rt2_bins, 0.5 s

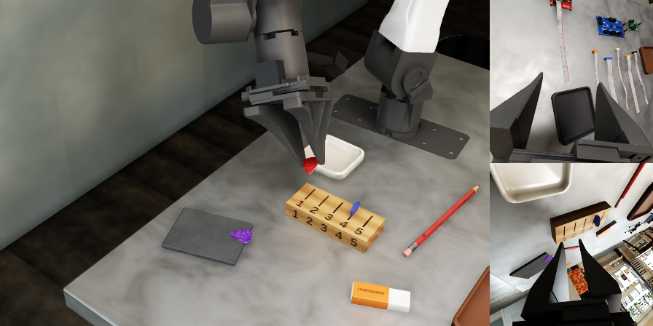R 270 -332 767, 41 47 -78, -23 88 41, 21. L 318 373 813, 55 -52 -65, -41 -85 33, 75. Camera 870 -51 1275, -66 -42 -62, -55 84 2

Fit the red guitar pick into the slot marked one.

0 133 131 137 153 201 67 190 128 128 128 128 128 128 0
